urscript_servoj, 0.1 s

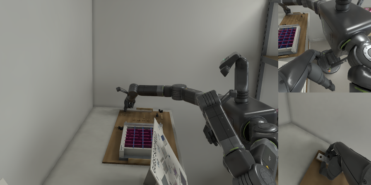R joints 90 74 -87 52 54 -69 91, 469 -782 8, 24 -5 -97, -18 -98 1, 8, tips 18 30 107, 18 62 108, 7 44 65, -10 41 57, -22 41 52. L joints 85 53 -39 129 144 -106 16, 193 198 202, -51 28 -81, 5 95 30, 96, tips 15 12 123, 21 -106 124, 4 -106 125, -13 -107 122, -28 -104 102. Torso joints 211. Base. Camera 730 1139 659, -18 -95 -25, -98 18 4
servoj([1.5792, 1.2951, -1.5158, 0.9125, 0.9384, -1.1973, 1.5935]) # right
rq_move(233) # right
set_thumb([0.018, 0.030, 0.107]) # right
set_index([0.018, 0.062, 0.108]) # right
set_middle([0.007, 0.044, 0.065]) # right
set_ring([-0.010, 0.041, 0.057]) # right
set_little([-0.022, 0.041, 0.052]) # right
servoj([1.4903, 0.9311, -0.6747, 2.2483, 2.5164, -1.8471, 0.2752]) # left
rq_move(0) # left
set_thumb([0.015, 0.012, 0.123]) # left
set_index([0.021, -0.106, 0.124]) # left
set_middle([0.004, -0.106, 0.125]) # left
set_ring([-0.013, -0.107, 0.122]) # left
set_little([-0.028, -0.104, 0.102]) # left
set_torso([0.211])
set_base([0.000, 0.000, 0.0000])

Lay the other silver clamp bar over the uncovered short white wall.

servoj([1.5811, 1.2420, -1.5084, 0.8292, 0.9398, -1.1833, 1.5652]) # right
rq_move(255) # right
set_thumb([0.019, 0.038, 0.102]) # right
set_index([0.020, 0.052, 0.103]) # right
set_middle([0.007, 0.045, 0.063]) # right
set_little([-0.022, 0.042, 0.050]) # right
set_base([0.000, 0.000, -0.0005])
